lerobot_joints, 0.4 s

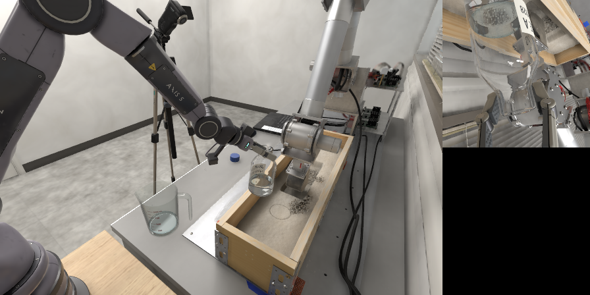R joints 23 34 110 19 -19 -13, 523 -249 303, 71 -42 -57, 52 86 0, 37. Camera 53 -446 593, 71 51 -49, 59 -81 0
{"j1.pos": 23.4, "j2.pos": 33.6, "j3.pos": 109.8, "j4.pos": 18.7, "j5.pos": -19.4, "j6.pos": -13.2, "grip.pos": 40}

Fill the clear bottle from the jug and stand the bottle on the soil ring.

{"j1.pos": 28.9, "j2.pos": 44.4, "j3.pos": 100.4, "j4.pos": -2.6, "j5.pos": -19.9, "j6.pos": 1.6, "grip.pos": 0}
